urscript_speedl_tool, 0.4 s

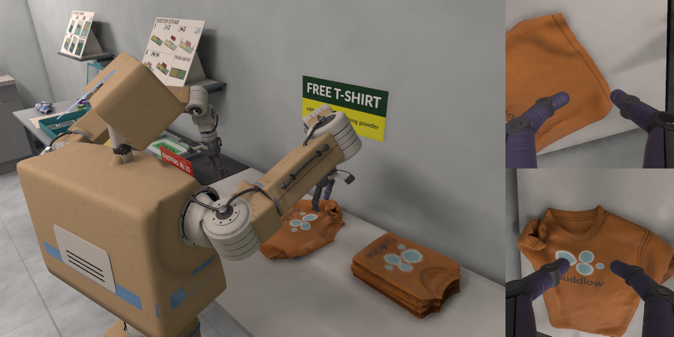R 185 638 1047, -1 98 22, -57 17 -80, 45, tips 0 -31 146, 0 31 147. L -156 637 1285, 12 98 13, -41 -7 91, 46, tips 0 31 146, 0 -31 147. Base. Camera 1579, -2 44 90, 100 5 0

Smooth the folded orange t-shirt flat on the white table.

speedl(in_tool([0.009, 0.031, 0.001, -0.10, 0.02, -0.01]), a=5) # right
rq_move(163) # right
set_thumb([0.000, 0.000, 0.000]) # right
set_index([0.000, 0.000, 0.000]) # right
speedl(in_tool([0.028, -0.016, -0.001, 0.07, 0.10, 0.63]), a=5) # left
rq_move(162) # left
set_thumb([0.000, 0.000, 0.000]) # left
set_index([0.000, 0.000, 0.000]) # left
set_base([0.000, 0.000, 0.000])
